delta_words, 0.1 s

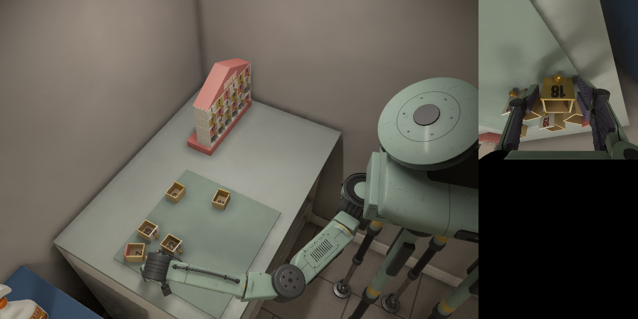R -282 1213 557, -20 90 40, -90 0 -44, 64. Base. Camera 1255, -1 76 65, 100 1 0

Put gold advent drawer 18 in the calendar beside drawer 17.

R right 4 down 1 near 7 tipaway 7 tipleft 4 B500500500
